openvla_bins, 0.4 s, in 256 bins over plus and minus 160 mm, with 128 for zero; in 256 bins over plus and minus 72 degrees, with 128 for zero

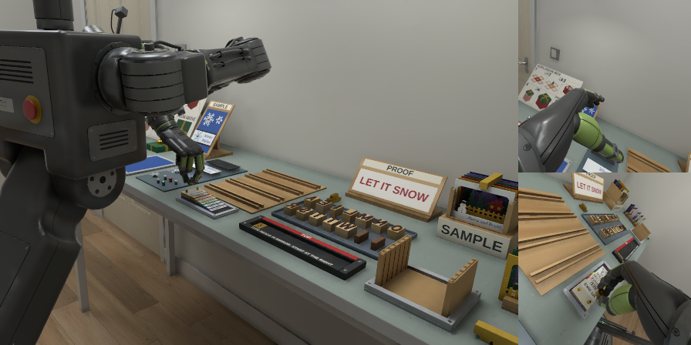R -186 17 1076, -3 96 28, 90 14 -40, 5, tips 15 38 124, 24 61 126, 6 54 125, -10 42 56, -22 42 51. L -265 -330 1220, 84 49 24, -7 53 -84, 96, tips 15 12 123, 21 -106 124, 4 -106 125, -13 -107 122, -28 -104 102. Base. Camera 1229, 4 -95 -30

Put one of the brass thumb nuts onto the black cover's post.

120 126 137 129 115 124 0 129 127 129 128 128 128 128 128 128 128 128 128 128 128 128 128 128 128 128 128 128 255 128 128 128 128 128 128 128 128 128 128 128 128 128 128 128 128 128 128
